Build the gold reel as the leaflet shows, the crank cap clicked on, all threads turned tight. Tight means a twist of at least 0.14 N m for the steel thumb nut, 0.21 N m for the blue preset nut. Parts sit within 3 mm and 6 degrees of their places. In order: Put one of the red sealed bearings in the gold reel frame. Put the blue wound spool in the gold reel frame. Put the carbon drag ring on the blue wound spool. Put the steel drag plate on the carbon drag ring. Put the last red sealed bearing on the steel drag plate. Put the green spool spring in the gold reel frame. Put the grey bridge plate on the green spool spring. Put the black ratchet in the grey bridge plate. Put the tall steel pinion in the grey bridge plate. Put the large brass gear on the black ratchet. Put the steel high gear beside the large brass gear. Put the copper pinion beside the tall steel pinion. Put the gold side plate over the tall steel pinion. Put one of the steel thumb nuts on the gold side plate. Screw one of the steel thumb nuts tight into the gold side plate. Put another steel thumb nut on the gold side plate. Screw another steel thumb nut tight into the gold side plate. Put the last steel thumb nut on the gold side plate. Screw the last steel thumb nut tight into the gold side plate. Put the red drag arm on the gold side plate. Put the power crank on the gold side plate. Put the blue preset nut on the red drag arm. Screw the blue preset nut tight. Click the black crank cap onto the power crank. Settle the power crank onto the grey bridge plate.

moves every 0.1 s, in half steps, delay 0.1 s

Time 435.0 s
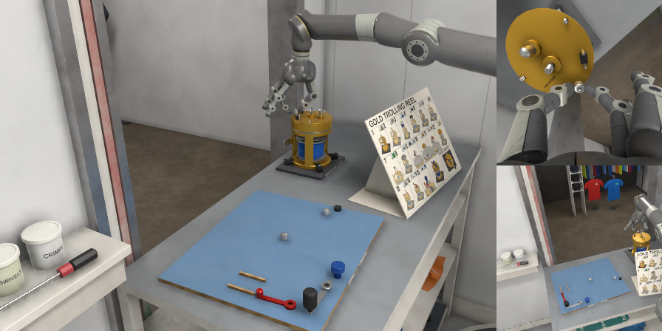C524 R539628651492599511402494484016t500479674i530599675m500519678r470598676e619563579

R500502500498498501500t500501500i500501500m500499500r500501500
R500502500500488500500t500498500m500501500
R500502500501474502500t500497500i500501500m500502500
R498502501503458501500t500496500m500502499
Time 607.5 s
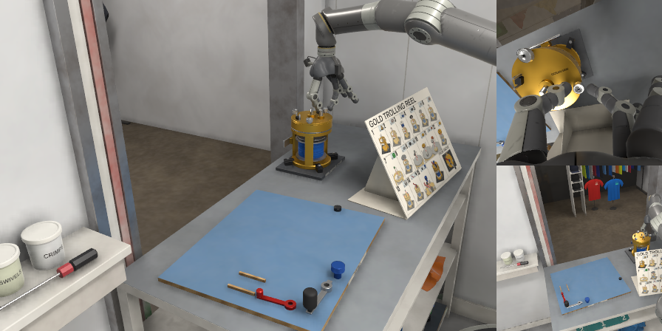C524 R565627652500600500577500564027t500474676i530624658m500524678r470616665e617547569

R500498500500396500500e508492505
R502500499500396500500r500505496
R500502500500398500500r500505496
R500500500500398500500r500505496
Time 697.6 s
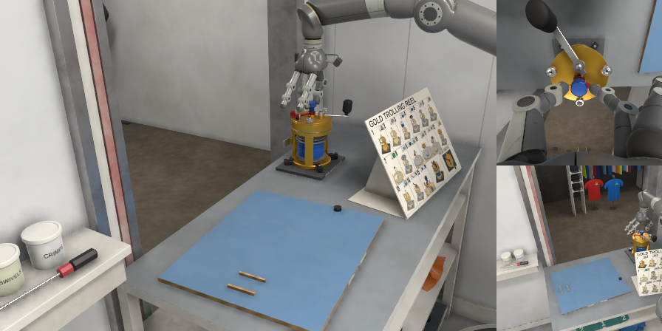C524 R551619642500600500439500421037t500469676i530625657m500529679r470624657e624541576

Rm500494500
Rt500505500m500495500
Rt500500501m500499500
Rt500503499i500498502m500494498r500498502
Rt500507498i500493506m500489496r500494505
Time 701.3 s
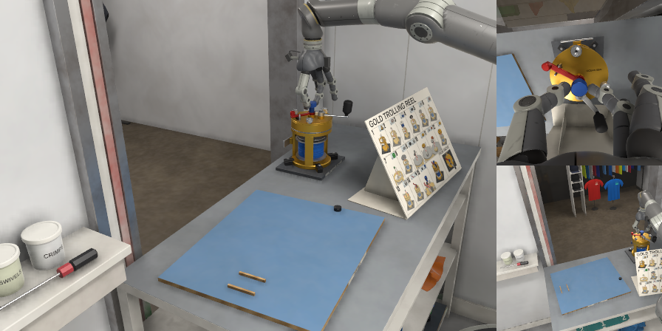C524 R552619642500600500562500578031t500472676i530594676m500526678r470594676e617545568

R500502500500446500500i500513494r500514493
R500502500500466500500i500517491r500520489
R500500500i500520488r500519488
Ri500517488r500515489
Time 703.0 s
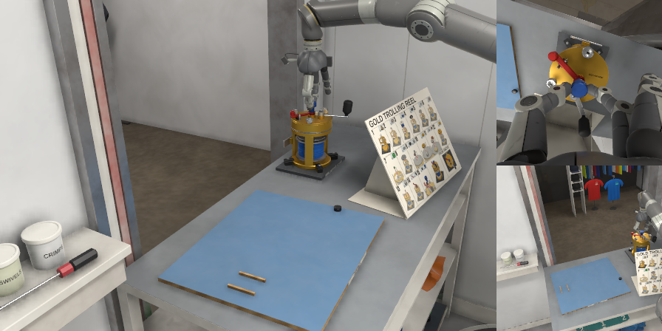C524 R552620642500600500537500593023t500475675i530612668m500522677r470614665e618545569

R500498500500524500500r500492505
R500498500500526500500i500501499r500492505
R500498500500526500500r500492505
R500498500500526500500r500492504
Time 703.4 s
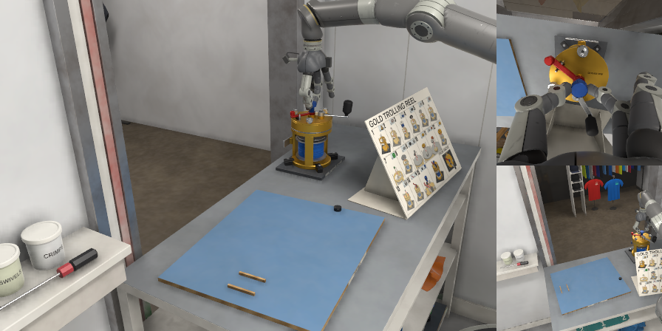C524 R552620642500600500552500585023t500475675i530606671m500522678r470604672e617545569

R500498500500526500500
R500498500500526500500
R502498499498526501500r500497501
R502498499498526501500e495506496
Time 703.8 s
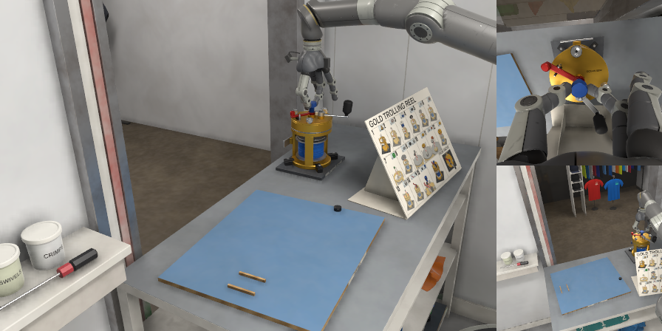C524 R551620642500600500567500574023t500476675i530603673m500522678r470597675e617545568

R500498500500528500500
R500498500500528500500
R500498500500524500500
R502498499500516500500
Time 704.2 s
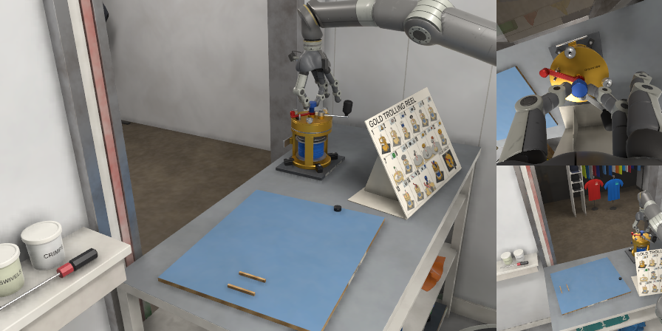C524 R552620642500600500580500560023t500476675i530603673m500522677r470595676e616547567

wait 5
R502496499
hold
hold
Rt500515495i500503498m500476491
R502496499500500500500t500499500i500501500m500499500
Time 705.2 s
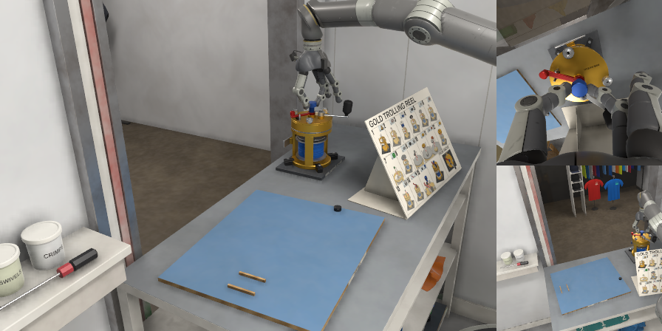C524 R552620642500600500582500557023t500476675i530603673m500522678r470595676e616546567

R502496499500496500500t500499500m500501500
R500498500498486501500t500498500m500502500
R500500500498460501500t500497499i500500501m500503499
R501500502500440500500m500504500r500502499
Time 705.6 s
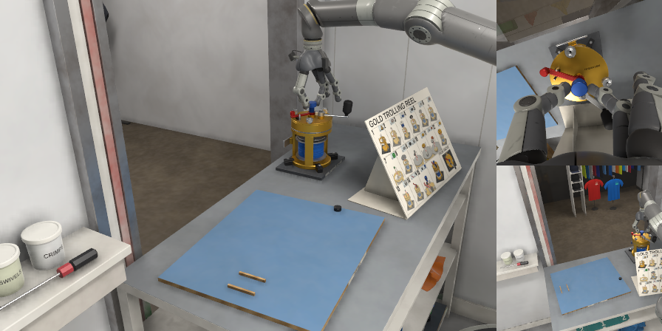C524 R552620642500600500576500565029t500473676i530603673m500525678r470595676e616546567

R500500500500456500500t500497500i500502499m500503500r500504498
R500500500t500499500i500510494m500502500r500513493
Rt500499501i500516489r500517491
Rt500499501i500511492m500501500r500516490
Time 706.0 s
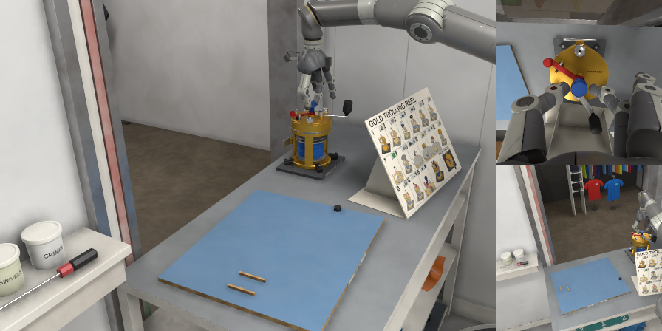C524 R552620642500600500557500582034t500470675i530608670m500528678r470604672e617546568

Rt500499501i500512490r500515490
Rr500511491
Ri500509492r500508493
R500502500i500509492
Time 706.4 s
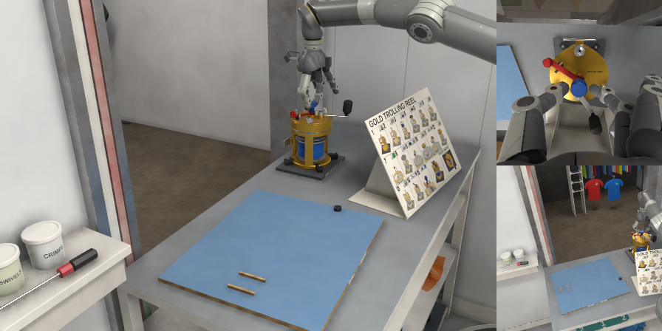C524 R552620642500600500557500582036t500469676i530617663m500529678r470621660e617546568

Ri500507494
Ri500503497
Ri500504496r500501500
Ri500502498
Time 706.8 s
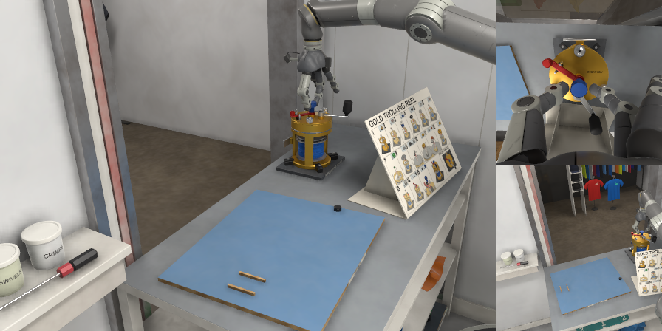C524 R552620642500600500557500582036t500469676i530622659m500529678r470624657e617546568

Rt500505500m500495500
hold
Rt500505500
Rt500505500m500495500
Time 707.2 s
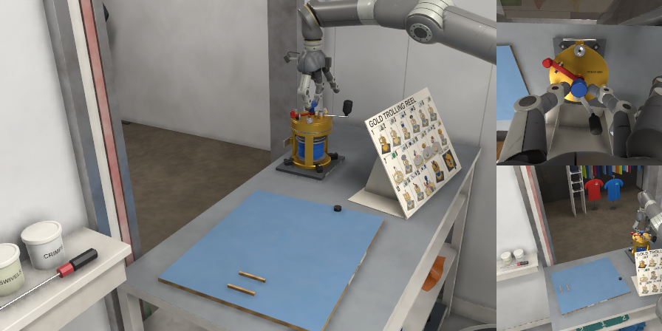C524 R552620642500600500558500582029t500473676i530625657m500525678r470625657e617546568

Rt500501500m500499500
Rt500512496i500496503m500483494r500498502
R500500500t500523490i500493506m500466484r500495505
Rt500531485i500493506m500456475r500492507
R500498500500502500500i500492506m500457477r500492507
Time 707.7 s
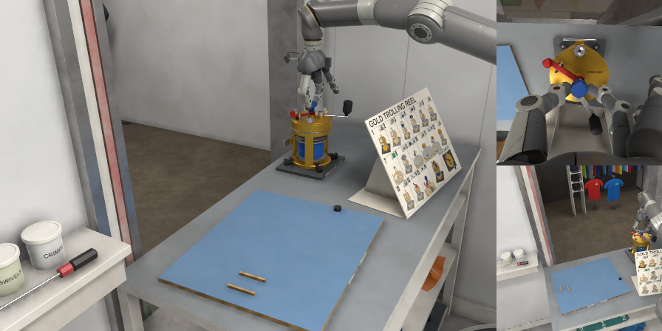C524 R552620642500600500558500582024t500475676i530620661m500522677r470621660e617546568

R500498500500508500500t500530486i500492506m500456476r500492506
R500498500500514500500i500492506r500492506
R500498500500518500500i500492505r500493505
R500498500501522502500i500492505r500494504
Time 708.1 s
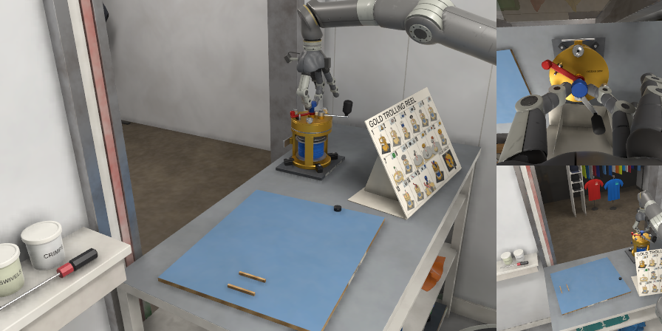C524 R552620642501600500563500578023t500476675i530611668m500522677r470612668e617546568

R500498500501522502500i500492505r500497502
R500498500500522500500i500492505r500498501
R500498500500524500500i500494503r500498501
R499498503500524500500
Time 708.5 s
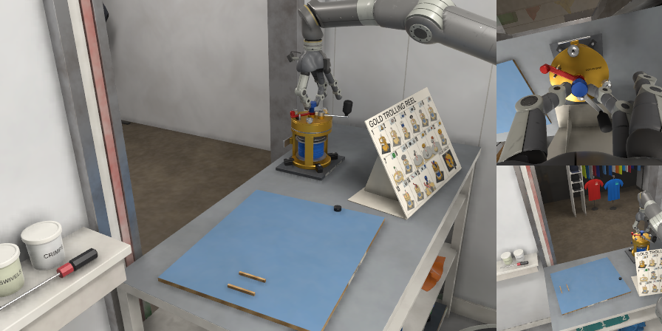C524 R552620642500600500574500567023t500476675i530601674m500522677r470607671e616546567

R498498504500524500500r500497502
R498498504498518501500i500497501r500496502
R499498503498510501500
hold
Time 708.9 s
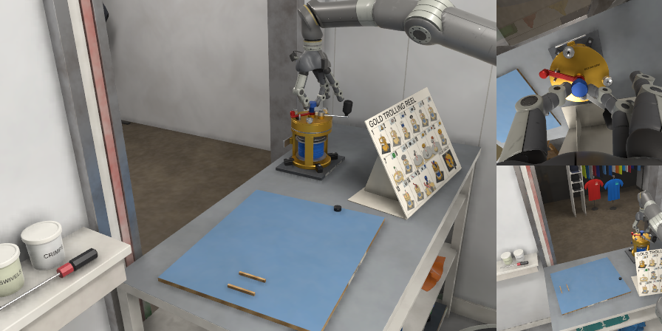C524 R552620642500600500582500557023t500476675i530597675m500522677r470602673e616546567

Ri500498501r500498501
Rr500497501
Rt500515495i500499500m500476491r500499501
R499498503500500500500t500501500i500501499m500499500r500501499
R501498502500498500500t500499500m500501500r500502499
R500500500500492500500t500498500m500502500
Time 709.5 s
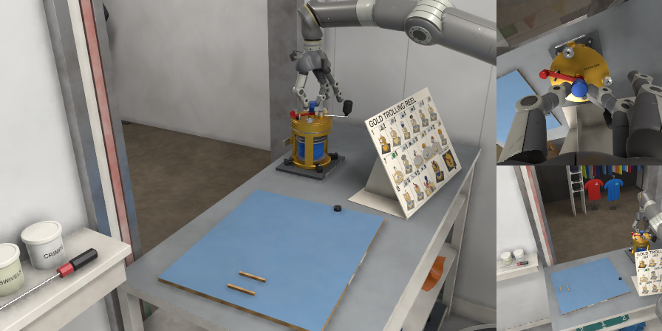C524 R552620642500600500582500557025t500475676i530594676m500523678r470600674e616547568

R500500500500472500500t500497499m500503499
R501500502500446500500t500497499
R501498502500446500500
R500498500500472500500i500502500m500501500r500501499
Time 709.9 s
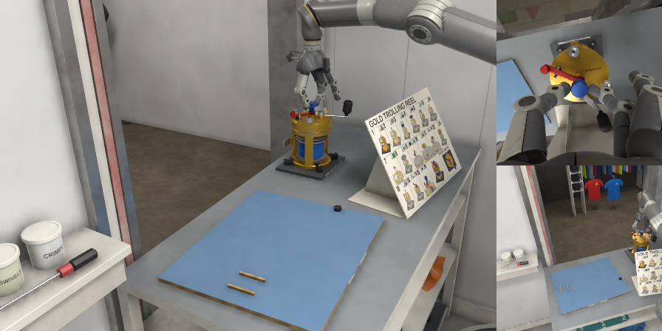C524 R552620642500600500567500574031t500472675i530596675m500527677r470602673e616546568

Rt500498501i500513493m500501501r500512493
Ri500517490m500501501r500516490
Ri500516490m500501501r500514490
Rt500504500i500518487m500496500r500512490
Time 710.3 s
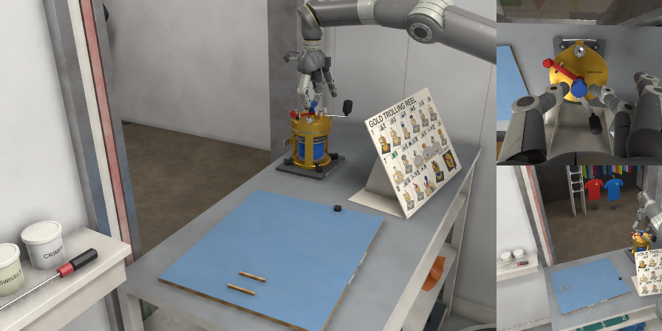C524 R552620642500600500558500582035t500470676i530606670m500528678r470612667e617546569

Rt500505500i500513490m500495500
Rt500505500m500495500r500508493
Rt500505500m500495500
Rt500505499m500492498r500503497
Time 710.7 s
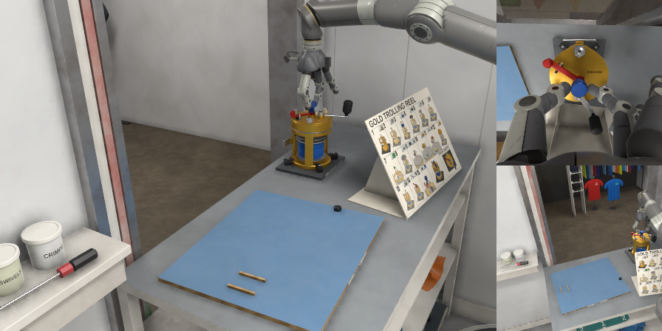C524 R552620642500600500558500582028t500473676i530623658m500525678r470621660e617546568

Rt500516494i500495505m500475490r500499500
Rt500526488i500493506m500460479r500496504
Rt500529486i500493506m500456475r500494505
R500500500500502500500t500530486i500490508r500494505
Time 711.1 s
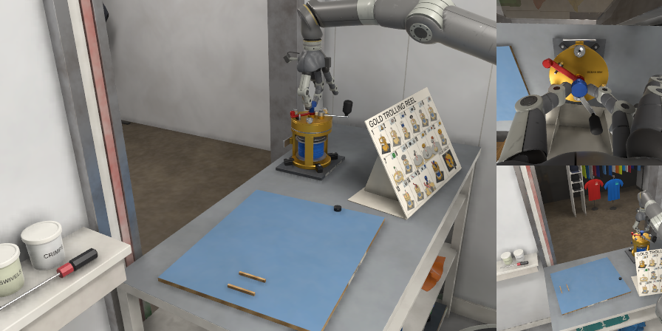C524 R552620642500600500558500582023t500475675i530618662m500522677r470618663e617546568

R500498500500508500500i500494504m500456476r500493505
R500498500500514500500t500529487i500496503r500494504
R500498500498518501500i500497502r500495503
R500498500499520503500i500496503r500495503
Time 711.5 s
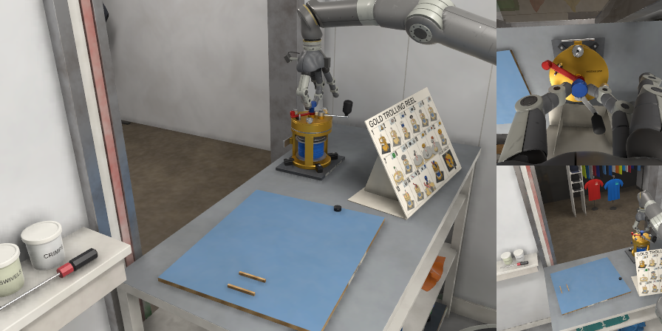C524 R552620642501600500563499577023t500476675i530610669m500522677r470609669e617546568

R500498500501522502500i500498501r500494503
R500498500500524500500r500494503
R500498500499524498500r500494503
R502498499500524500500i500497502r500494503
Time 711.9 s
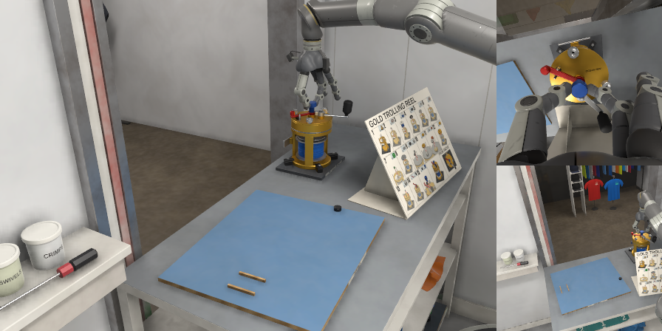C524 R551620643500600500574500567023t500476675i530607671m500522677r470602673e616546568

R503498498500522500500i500495503r500495503
R502498496498518501500
hold
hold
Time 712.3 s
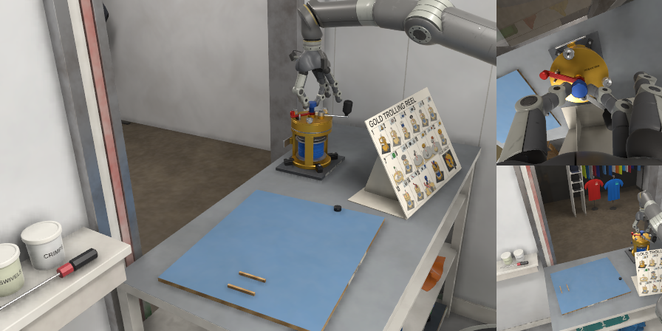C524 R551620643500600500582500557023t500476675i530603673m500522677r470597676e616546568

Rt500522491m500465484
R502498499500500500500t500508498m500487496
R502500499500494500500t500499500m500501500
R502500499500486500500t500498500m500502500
R502500499500460500500t500497500m500502500
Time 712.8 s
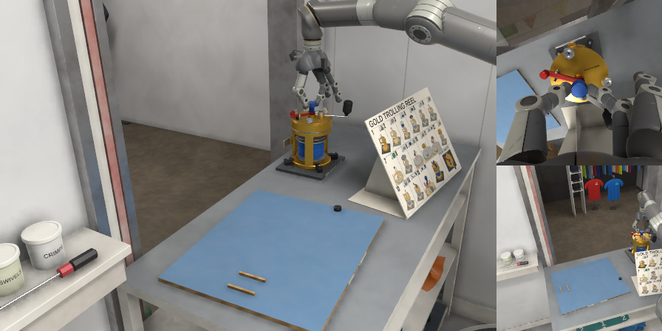C524 R551620643500600500581500559026t500474676i530603673m500524678r470597676e616546568

R502500499500440500500t500497500m500503500
R502500499500458500500
R500500500500484500500i500505497m500502500r500507496
Rt500498500i500513491m500502500r500515491
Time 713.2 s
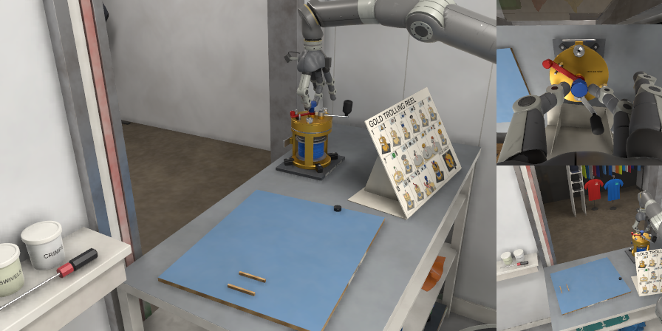C524 R552620642500600500558500581032t500471676i530603673m500527678r470597676e617545568

Ri500513491r500516490
Rt500504500i500517487m500496500r500522484
hold
Rm500495500
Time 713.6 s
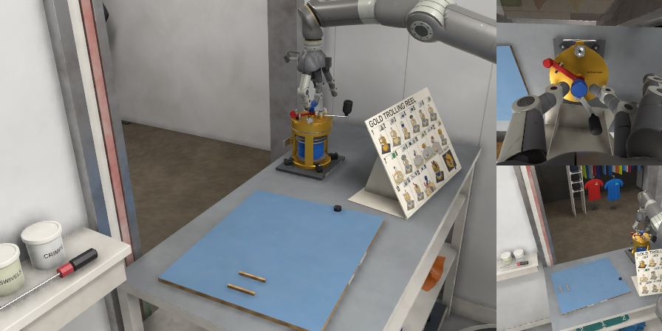C524 R552620642500600500557500582034t500470676i530617663m500528678r470615665e617545568

Rt500504500m500495500r500503497
Rt500505499m500492498r500499500
Rt500516494i500497502m500475490r500495504
Rt500526488i500493506m500460479r500493506
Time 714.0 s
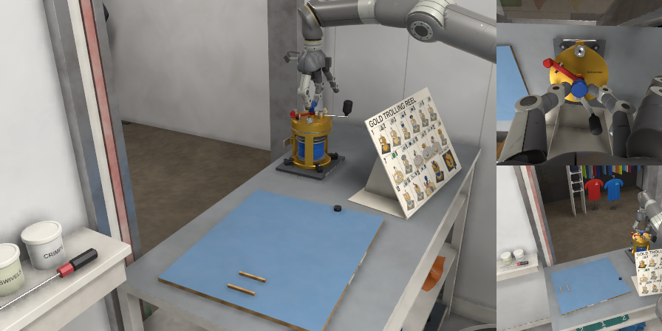C524 R552620642500600500557500582027t500474676i530624657m500524678r470624657e617545568

Rt500529486i500493506m500457476r500492506
R500498500500502500500t500530486i500492506m500456476r500492506
R500498500500506500500i500492506r500492506
R500498500500512500500t500529487i500492506r500492505
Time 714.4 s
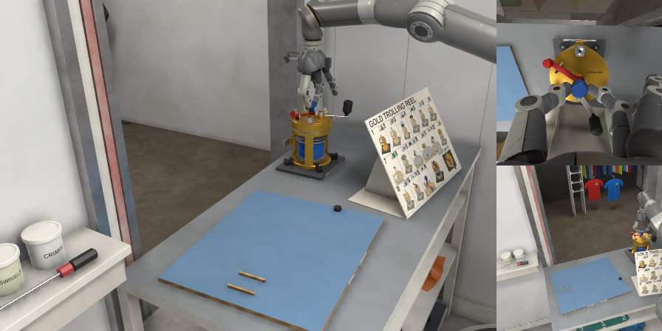C524 R552620642500600500558500582023t500476675i530617664m500522677r470615664e617545568

R500498500498516501500i500492505r500492505
R500498500498520501500r500492505
R500498500500522500500r500492505
R502498499500522500500i500495503r500492504
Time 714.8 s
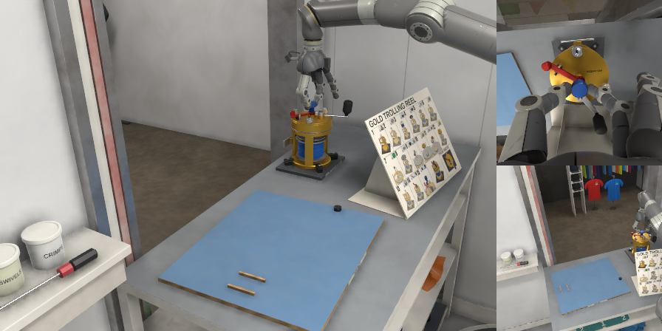C524 R551620642500600500566500575023t500476675i530606671m500522677r470605671e617545568

R502498499500522500500i500493503r500493504
R500498500500524500500i500494503r500494503
R501498502500524500500i500496502
R499498503498522501500i500495502
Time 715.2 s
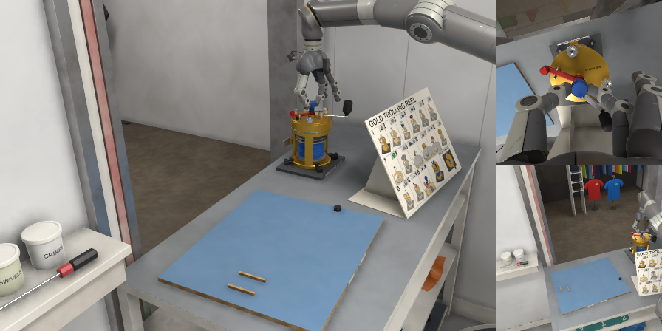C524 R552620642500600500577500564023t500476675i530599674m500523677r470597676e616545567

R499498503498514501500
R501498502500506500500
hold
hold
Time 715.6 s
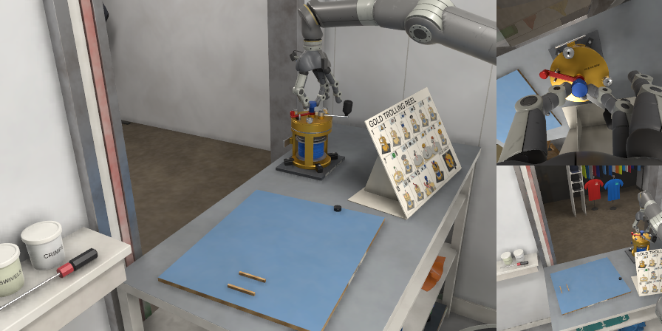C524 R552620642500600500582500557023t500476675i530594676m500522677r470595676e616546568

hold
Rt500522491m500465484
R500498500500500500500t500508498m500487496
R500498500500496500500t500499500m500501500
R500500500498486501500t500498500m500502500
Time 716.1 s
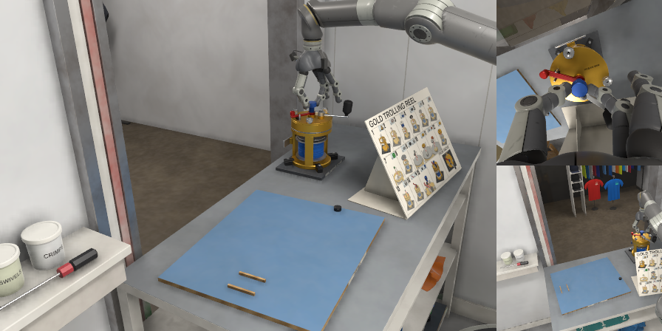C524 R552620642500600500582500558025t500475675i530594676m500523678r470595676e616546568

R500500500498460501500t500497500m500502500
R501500502500440500500t500497500m500502500
R500500500500456500500
R501500497500484500500
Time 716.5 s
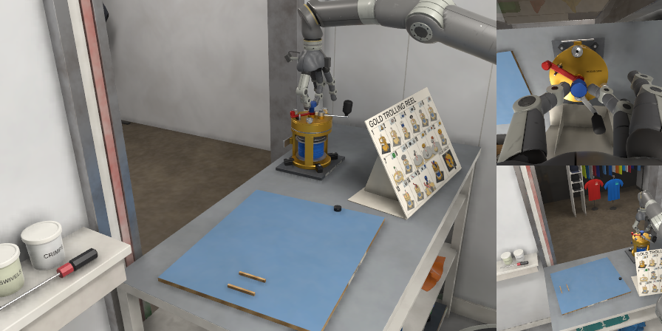C524 R552620643500600500560500580031t500471676i530594676m500526678r470595676e617545569

Ri500507497m500502500r500507497
R500500500t500499500i500518490r500517491
Rt500498500i500520489m500502500r500518489
Ri500518488r500515490
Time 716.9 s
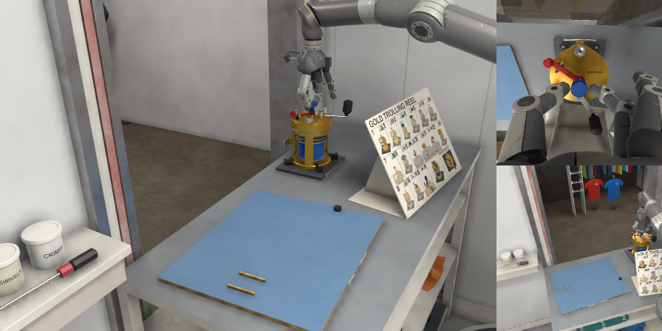C524 R552620642500600500557500582034t500470676i530606671m500528678r470606671e617545569

Rt500504500i500515488m500496500r500516488
Rm500495500
Ri500506495m500495500
Rt500504500m500495500
